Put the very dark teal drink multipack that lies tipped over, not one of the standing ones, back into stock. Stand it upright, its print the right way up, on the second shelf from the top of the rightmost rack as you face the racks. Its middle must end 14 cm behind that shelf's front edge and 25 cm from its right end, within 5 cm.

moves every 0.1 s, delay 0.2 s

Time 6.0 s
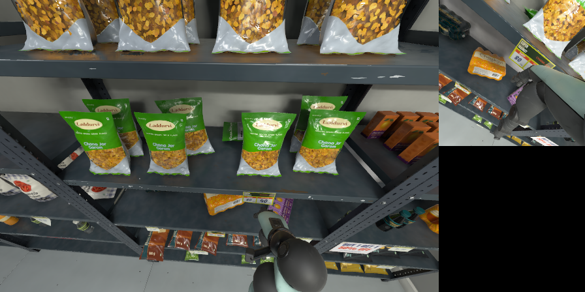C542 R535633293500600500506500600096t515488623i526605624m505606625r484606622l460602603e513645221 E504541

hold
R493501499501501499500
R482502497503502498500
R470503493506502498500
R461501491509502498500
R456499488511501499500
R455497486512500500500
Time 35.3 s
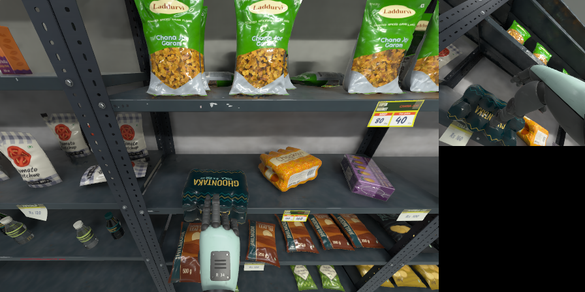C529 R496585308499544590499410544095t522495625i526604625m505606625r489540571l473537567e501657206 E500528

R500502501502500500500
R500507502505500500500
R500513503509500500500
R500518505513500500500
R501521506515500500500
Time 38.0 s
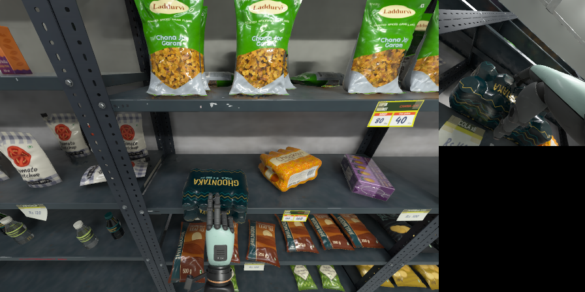C529 R496601329498500600500400500096t515489623i526607624m505606625r489540566l473537560e501658201 E500528

Rt500510502i500494502m500495501r500500499l500500499
Rt500523502i499487504m500488501r500500497l500500497
Rt501537501i499480505m500481501
Rt502538499i499481504m500481500r500500497
Rt502539499i499482504m500481500r500500497l500500498
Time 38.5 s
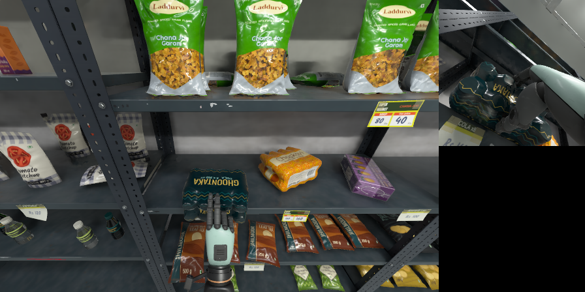C529 R496601329498501600500400501094t515496624i526606624m505603625r489540565l473537559e501658201 E500528

Ri499483504l500500498
Rr500500497l500500498
Ri499483504r500500497l500500498
R500503498504500500500
R500505496507500499500i499482504r500501497l500501498
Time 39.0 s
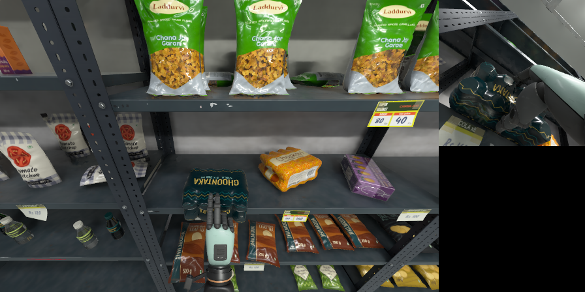C529 R496601329499501600500400501092t515497625i526604625m505602626r489540560l473537555e501658201 E500528

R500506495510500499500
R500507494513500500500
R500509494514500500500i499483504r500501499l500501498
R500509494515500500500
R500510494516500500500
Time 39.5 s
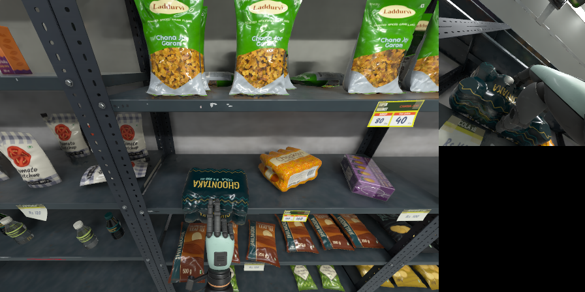C529 R496603327499485599501401485091t515497625i526603625m505602626r488541557l473538553e501659201 E500528

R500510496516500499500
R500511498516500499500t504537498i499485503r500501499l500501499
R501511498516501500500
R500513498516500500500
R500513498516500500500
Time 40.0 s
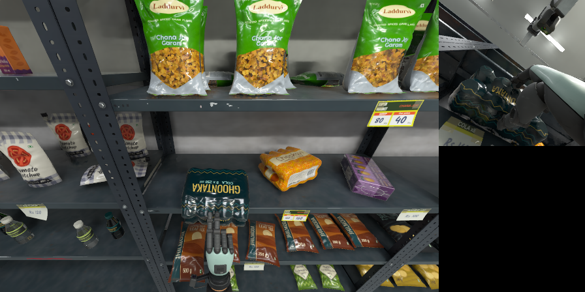C529 R496607323499457590501410457086t515501625i526602626m505601626r488543556l472540551e501657207 E500528

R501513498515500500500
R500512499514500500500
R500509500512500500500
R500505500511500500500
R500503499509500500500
